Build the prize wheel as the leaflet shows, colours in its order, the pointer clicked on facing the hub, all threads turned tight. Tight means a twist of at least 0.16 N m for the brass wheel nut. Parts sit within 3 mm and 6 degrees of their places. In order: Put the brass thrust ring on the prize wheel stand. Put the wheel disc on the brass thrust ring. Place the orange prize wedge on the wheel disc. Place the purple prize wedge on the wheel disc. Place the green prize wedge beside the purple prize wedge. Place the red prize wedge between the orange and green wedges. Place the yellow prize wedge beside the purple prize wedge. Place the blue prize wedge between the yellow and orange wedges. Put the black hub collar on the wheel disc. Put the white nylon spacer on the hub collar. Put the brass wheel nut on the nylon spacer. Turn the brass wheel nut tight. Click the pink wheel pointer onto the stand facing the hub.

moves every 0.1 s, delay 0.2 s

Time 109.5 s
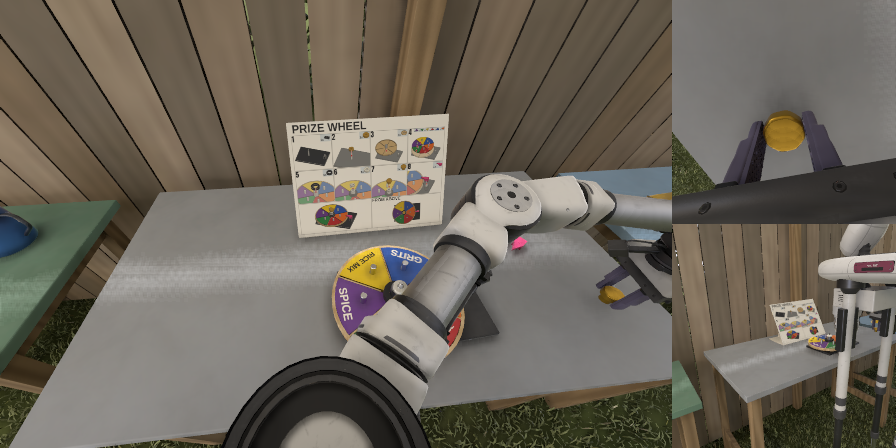C547 R644623313500600501501499600036e557563314

R441487500499465500500
R441487500499465501500
R442487500499465501500
R442488500500465501500e446489511
R442487500500465501500e444494509
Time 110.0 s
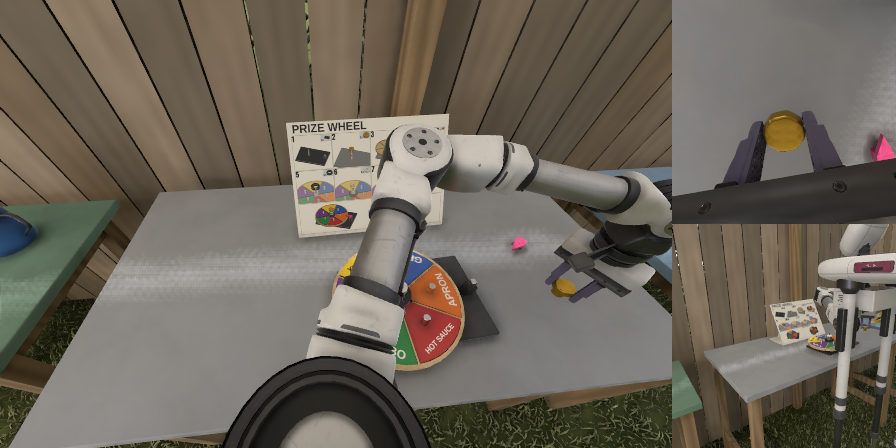C547 R613616313500600500441500581036e528551328

R442487500499465500500e444501507
R442486500499465500500e442500503
R442487500500465501500e442494497
R443487500500465501500e443501495
R443487500500466500500e441504491
